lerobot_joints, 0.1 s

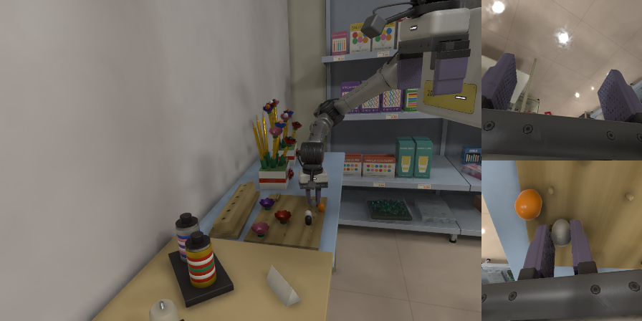R joints 50 39 -84 107 55 -80 -16, 420 -161 42, 1 0 -100, 100 -9 1, 21. L joints 112 73 -83 130 113 -106 61, 342 327 466, 0 0 -100, 0 -100 0, 94. Torso joints 403. Base. Camera 644 832 525, 2 -95 -30, -100 1 -9
{"right_j1.pos": 50.4, "right_j2.pos": 39.4, "right_j3.pos": -84.1, "right_j4.pos": 106.9, "right_j5.pos": 54.7, "right_j6.pos": -80.4, "right_j7.pos": -15.9, "right_grip.pos": 22, "left_j1.pos": 111.8, "left_j2.pos": 73.1, "left_j3.pos": -83.4, "left_j4.pos": 130.4, "left_j5.pos": 113.3, "left_j6.pos": -106.3, "left_j7.pos": 61.1, "left_grip.pos": 100, "t1.pos": 403.4, "forward.pos": 0.0, "left.pos": 0.0, "turn_left.pos": 0.0}

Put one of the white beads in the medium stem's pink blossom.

{"right_j1.pos": 50.5, "right_j2.pos": 39.5, "right_j3.pos": -84.1, "right_j4.pos": 107.0, "right_j5.pos": 54.7, "right_j6.pos": -80.5, "right_j7.pos": -15.9, "right_grip.pos": 19, "left_j1.pos": 111.8, "left_j2.pos": 73.1, "left_j3.pos": -83.4, "left_j4.pos": 130.4, "left_j5.pos": 113.3, "left_j6.pos": -106.3, "left_j7.pos": 61.1, "left_grip.pos": 100, "t1.pos": 403.4, "forward.pos": -0.2, "left.pos": 0.1, "turn_left.pos": 0.0}
